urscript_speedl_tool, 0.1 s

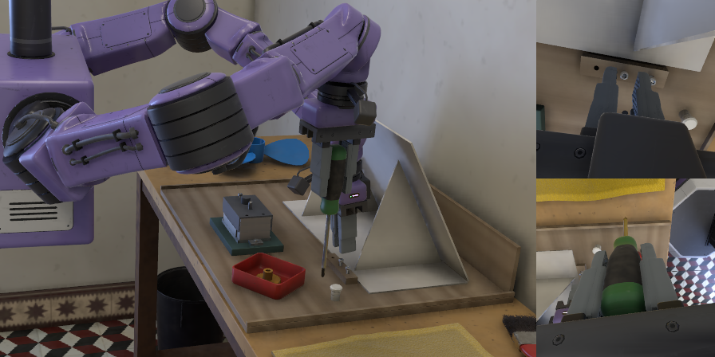R 119 413 1143, 0 100 1, -89 0 -46, 30. L 173 598 1365, 13 99 5, 34 0 -94, 18. Base. Camera 1486, 2 34 94, 100 -7 0

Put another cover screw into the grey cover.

speedl(in_tool([0.000, 0.000, 0.000, 0.00, 0.00, 0.00]), a=5) # right
rq_move(255) # right
speedl(in_tool([0.005, -0.005, 0.065, 0.00, 0.00, 0.00]), a=5) # left
rq_move(206) # left
set_base([0.000, 0.000, 0.00])
